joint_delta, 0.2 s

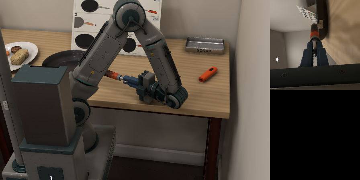R joints 62 30 -15 131 46 108 99, 264 -165 922, 47 88 -2, -1 -1 -100, 6. Torso joints 380. Base. Camera -997 -391 1723, 82 13 -55, 13 -99 -3

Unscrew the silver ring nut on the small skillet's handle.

R501501501500500502501494 B500500500
